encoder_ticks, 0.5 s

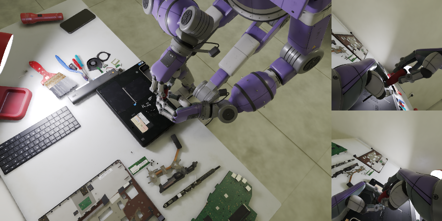R joints 49 6 -66 124 -23 -104 60, 361 68 156, 3 4 -100, 100 -1 3, 13, tips 15 32 124, 25 61 125, 6 60 124, -10 43 56. L joints 10 15 -9 93 139 -40 -49, 367 63 107, 21 -98 -2, -98 -21 -5, 9, tips 16 -30 125, 21 -54 126, 4 -54 125, -10 -35 99. Torso joints 229. Base. Camera 655 340 788, -35 -30 -89, -76 65 8
2602,2122,1292,3458,1783,869,2726,13,15,32,124,25,61,125,6,60,124,-10,43,56,2160,2224,1947,3109,3630,1589,1492,9,16,-30,125,21,-54,126,4,-54,125,-10,-35,99,229,0,0,2048

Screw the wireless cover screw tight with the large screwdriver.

2588,2088,1289,3428,1728,829,2774,0,19,52,117,22,48,120,5,52,121,-10,42,56,2161,2223,1947,3107,3631,1588,1491,9,16,-30,124,22,-54,125,4,-54,124,-9,-35,99,229,0,0,2048
